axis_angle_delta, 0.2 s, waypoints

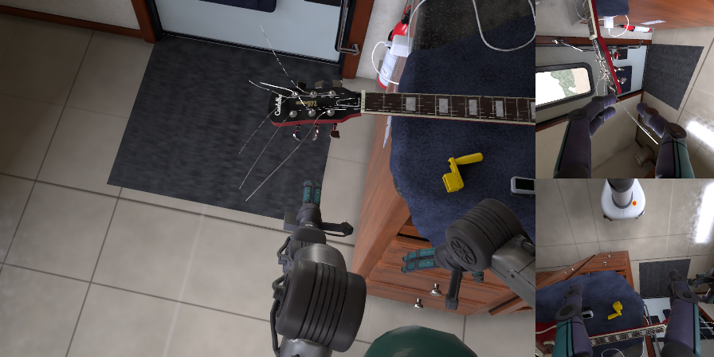R 326 -6 1153, 0 0 -100, 0 100 0, 83, tips 0 -50 96, 8 49 97, -8 49 97. L 449 195 1023, 83 11 -55, -56 6 -83, 21, tips 0 18 97, 8 -14 97, -8 -14 97. Camera 88 185 1961, 37 8 -93, 21 -98 0

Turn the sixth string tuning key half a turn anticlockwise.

right position: 0.0 0.0 0.0
left position: 5.7 -1.5 -2.1; rotation: 0.84 -0.42 -0.35 37.1; gripper: 1.6; thumb: 0.0 -0.4 -0.1; index: 0.0 0.1 0.0; middle: 0.0 0.1 0.0
